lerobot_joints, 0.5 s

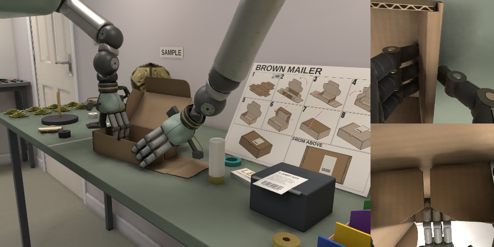R joints 59 64 -116 106 -12 13 -56, 359 -163 36, 6 74 -67, -100 7 -1, 126, tips 0 -83 141, 23 74 147, 0 72 145, -23 72 145. L joints 77 15 -119 105 -60 -20 84, 372 40 34, 0 -3 -100, 5 100 -2, 17, tips 0 12 143, 23 -23 145, 0 -22 145, -23 -21 145. Torso joints 873. Base. Camera -326 -729 322, 80 56 -23, 57 -82 0
{"right_j1.pos": 59.1, "right_j2.pos": 63.5, "right_j3.pos": -115.9, "right_j4.pos": 106.5, "right_j5.pos": -11.5, "right_j6.pos": 12.6, "right_j7.pos": -55.8, "right_grip.pos": 100, "right_thumb_x.pos": 0.0, "right_thumb_y.pos": -83.1, "right_thumb_z.pos": 140.8, "right_index_x.pos": 23.0, "right_index_y.pos": 73.7, "right_index_z.pos": 146.9, "right_middle_x.pos": 0.0, "right_middle_y.pos": 72.2, "right_middle_z.pos": 144.8, "right_ring_x.pos": -23.0, "right_ring_y.pos": 71.7, "right_ring_z.pos": 145.0, "left_j1.pos": 77.3, "left_j2.pos": 14.8, "left_j3.pos": -118.8, "left_j4.pos": 104.7, "left_j5.pos": -59.9, "left_j6.pos": -20.0, "left_j7.pos": 84.4, "left_grip.pos": 13, "left_thumb_x.pos": 0.0, "left_thumb_y.pos": 12.2, "left_thumb_z.pos": 143.1, "left_index_x.pos": 23.0, "left_index_y.pos": -22.7, "left_index_z.pos": 145.2, "left_middle_x.pos": 0.0, "left_middle_y.pos": -22.1, "left_middle_z.pos": 144.5, "left_ring_x.pos": -23.0, "left_ring_y.pos": -21.5, "left_ring_z.pos": 144.5, "t1.pos": 872.7, "forward.pos": 0.0, "left.pos": 0.0, "turn_left.pos": 0.0}

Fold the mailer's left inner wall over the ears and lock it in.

{"right_j1.pos": 59.2, "right_j2.pos": 63.3, "right_j3.pos": -115.9, "right_j4.pos": 106.2, "right_j5.pos": -11.7, "right_j6.pos": 13.0, "right_j7.pos": -55.9, "right_grip.pos": 100, "right_thumb_x.pos": 0.0, "right_thumb_y.pos": -79.4, "right_thumb_z.pos": 142.7, "right_index_x.pos": 23.0, "right_index_y.pos": 73.6, "right_index_z.pos": 147.0, "right_middle_x.pos": 0.0, "right_middle_y.pos": 72.5, "right_middle_z.pos": 144.9, "right_ring_x.pos": -23.0, "right_ring_y.pos": 69.7, "right_ring_z.pos": 145.8, "left_j1.pos": 77.4, "left_j2.pos": 21.3, "left_j3.pos": -117.5, "left_j4.pos": 109.6, "left_j5.pos": -54.4, "left_j6.pos": -20.5, "left_j7.pos": 80.6, "left_grip.pos": 19, "left_thumb_x.pos": 0.0, "left_thumb_y.pos": 18.9, "left_thumb_z.pos": 144.9, "left_index_x.pos": 23.0, "left_index_y.pos": -23.2, "left_index_z.pos": 146.3, "left_middle_x.pos": 0.0, "left_middle_y.pos": -23.4, "left_middle_z.pos": 146.7, "left_ring_x.pos": -23.0, "left_ring_y.pos": -26.4, "left_ring_z.pos": 146.7, "t1.pos": 872.9, "forward.pos": 0.0, "left.pos": 0.1, "turn_left.pos": 0.0}
